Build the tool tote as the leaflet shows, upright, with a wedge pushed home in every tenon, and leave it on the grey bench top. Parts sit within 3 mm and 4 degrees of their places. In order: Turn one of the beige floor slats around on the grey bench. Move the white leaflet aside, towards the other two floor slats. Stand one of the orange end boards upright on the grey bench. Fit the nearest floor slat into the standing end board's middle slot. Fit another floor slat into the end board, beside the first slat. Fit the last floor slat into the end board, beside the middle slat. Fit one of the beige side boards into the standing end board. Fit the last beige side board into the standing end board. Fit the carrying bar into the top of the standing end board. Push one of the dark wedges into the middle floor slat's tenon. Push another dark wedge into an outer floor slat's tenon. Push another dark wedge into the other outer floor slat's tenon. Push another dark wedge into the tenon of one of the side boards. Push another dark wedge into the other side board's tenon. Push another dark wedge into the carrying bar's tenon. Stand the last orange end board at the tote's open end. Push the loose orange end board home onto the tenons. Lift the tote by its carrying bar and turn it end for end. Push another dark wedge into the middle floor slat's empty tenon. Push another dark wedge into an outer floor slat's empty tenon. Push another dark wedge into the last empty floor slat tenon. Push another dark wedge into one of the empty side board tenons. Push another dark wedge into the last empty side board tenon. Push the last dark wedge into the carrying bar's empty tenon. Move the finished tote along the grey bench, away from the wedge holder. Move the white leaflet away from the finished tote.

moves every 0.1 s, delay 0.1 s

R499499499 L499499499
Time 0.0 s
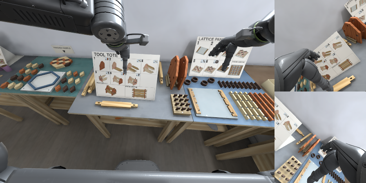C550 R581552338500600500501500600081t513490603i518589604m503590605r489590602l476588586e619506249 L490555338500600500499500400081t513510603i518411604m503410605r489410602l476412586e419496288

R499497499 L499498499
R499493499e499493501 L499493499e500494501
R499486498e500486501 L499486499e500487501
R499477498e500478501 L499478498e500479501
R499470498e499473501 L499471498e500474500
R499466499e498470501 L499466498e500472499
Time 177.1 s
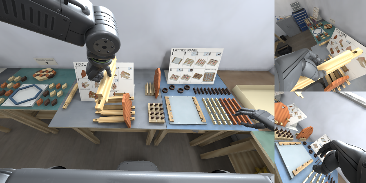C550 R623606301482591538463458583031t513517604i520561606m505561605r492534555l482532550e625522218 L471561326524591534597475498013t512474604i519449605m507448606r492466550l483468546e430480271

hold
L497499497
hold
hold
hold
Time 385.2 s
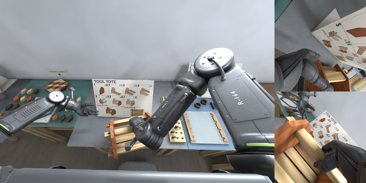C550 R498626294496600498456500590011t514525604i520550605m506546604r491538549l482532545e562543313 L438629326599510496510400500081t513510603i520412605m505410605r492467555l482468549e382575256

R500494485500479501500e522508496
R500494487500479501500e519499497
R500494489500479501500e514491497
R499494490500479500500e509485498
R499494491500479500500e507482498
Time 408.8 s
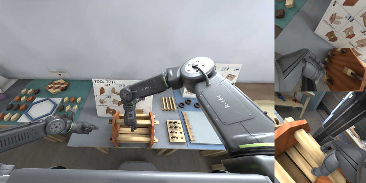C550 R496636307496599509513510401046t513509604i520568606m505569605r492533555l482533550e552551314 L445641300590543492535420452005t512473604i513448605m505464562r492467555l482467550e375559245

L505524492524508505500t500502501
L506524492524508504500
L507524492524508502500
L507524492524508501500
L507524492524508499500
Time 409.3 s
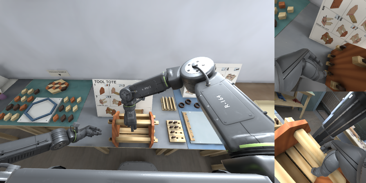C550 R496636307496599509513510401046t513509604i520568606m505569605r492534555l482533550e552551314 L447651298587549498531442425008t512475604i513447605m505464562r492467556l482467550e376568240

L507525492524508498500
L508524493523507497500
L511522494522507496500
L514519497521506495500
L517515499520506494500e523537482
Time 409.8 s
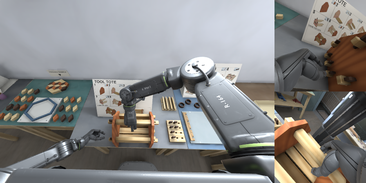C550 R496636307496599509513510401046t513509604i520568606m505569605r492534555l482533550e552551314 L450659296589545503521466408008t512475605i513447605m505464562r492467556l482467550e382580231

L518513501518506493500e523535488
L518511501516506492500
L516509501514505493500
L513507501511504494500
L509504500507502496500
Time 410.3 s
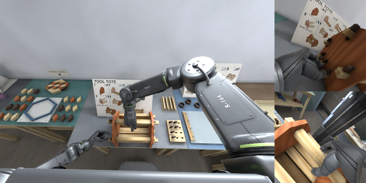C550 R495636307496599509513510401046t513509604i520568606m505569605r492534555l482533550e552550314 L457663297594534506510488401008t512475605i513447605m505464562r492467556l482467550e392595226

hold
hold
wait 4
Rr500500504 L501500500
L501500501
hold
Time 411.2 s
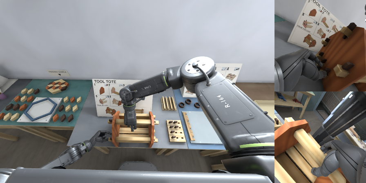C550 R495636307496599509513510401046t513509604i520568606m505569605r492533555l482533550e552550314 L458664297594532506510491401008t512475605i513447605m505464562r492467556l482467550e393597226

hold
hold
L500492499
L500486499
L501487499
L501492500
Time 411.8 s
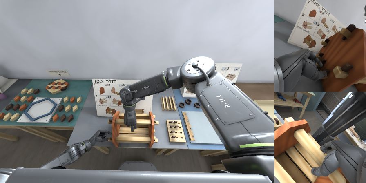C550 R495636307496599509513510401046t513509604i520568606m505569605r492533555l482533550e552550314 L458662297594533506510491401008t512475605i513447605m505464562r492467556l482467550e392595226

hold
hold
hold
R501496499 L492493504
R502486499 L482487509
R503475499r500501502 L469478516
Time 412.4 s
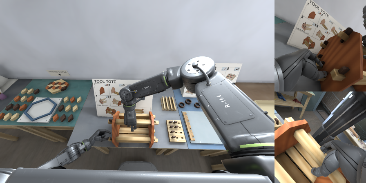C550 R496635307496599509513510401046t513509604i520568606m505569605r492533556l482533550e552550314 L457660297594532506510491401008t512475605i513447605m505464562r492467556l482467550e391594226

R506467498500502499500r500500499 L459472521
R510469497499506500500 L453467524
R516476497498511500500r500500498 L449464526
R521482498497516500500r500500498 L449463527
R525485498496520500500 L448463528
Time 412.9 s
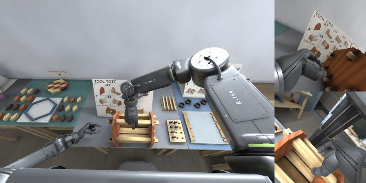C550 R498625307497600509508509401046t513509604i520568606m505569605r492533557l482533550e558543313 L441649305594533506510491401008t512475605i513447605m505464562r492467556l482467550e383582231

R528486498495522500500 L448463527
R529486498495524500500 L446464525
R531486497495524500500 L443466519
R532487497495525501500 L440470511
R532487497495525501500 L439477497
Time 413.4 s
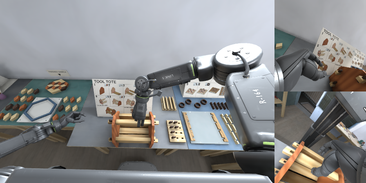C550 R510618306499600503474503403046t513509604i520568606m505569605r492533556l482533550e578538309 L416634316594533506509491401008t512475605i513447605m505464562r492467556l482467550e376565239

R532487497495525502500 L439485484
R533487497495525502500e544491478 L440492473
R533488497495525502500e544492475 L442496468
R533488497495525502500 L450499469
R532487497496525503500 L460499474
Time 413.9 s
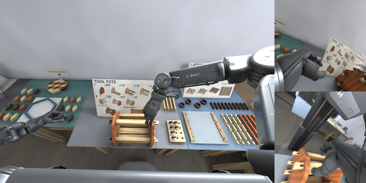C550 R522614305497600498445497416046t513509604i520568606m505569605r492533556l482533550e593535303 L393629311594533506510491401008t512475605i513447605m505464562r492467556l482467550e374559240

R533487497496525503500 L476500482
R533487497496525504500e544505461 L489500489
R533488497496524504500e544510457
R533488497497524504500e541512454
R533488496497525504500e538515450
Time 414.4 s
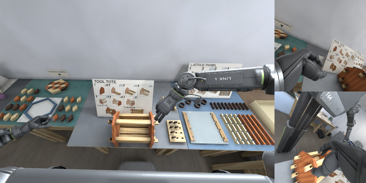C550 R534609305490599495420489441046t513509604i520568606m505569605r492533556l482533550e612536288 L383629304594532506510491401008t512475605i513447605m505464562r492467556l482467550e375561240

R533487496497525504500e535515447
R533487496497525504500
R533487496498525504500
R532488496498525504500
R532488496499524505500
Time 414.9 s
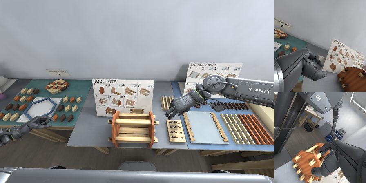C550 R547603304483598496405482473046t513509604i520568606m505569605r492533556l482533550e626541266 L383629304594532506510491401008t512475605i513447605m505464562r492467556l482467550e374560240

R532488496499524505500
R533488496499525505500
R533488496500525505500
R533488496500525505500e502517444
R532488496500525504500
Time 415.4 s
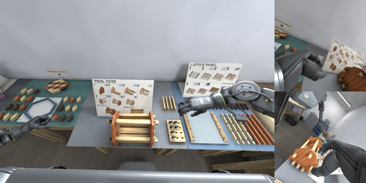C550 R560598303476597502403476507046t513509604i520568606m505569605r492533556l482533550e632548242 L383629304594532506510491401008t512475605i513447605m505464562r492467556l482467550e374560240

R532488496501525504500
R532488496501525504500
R532487495502525505500
R532487495502525505500
R532488495502525504500
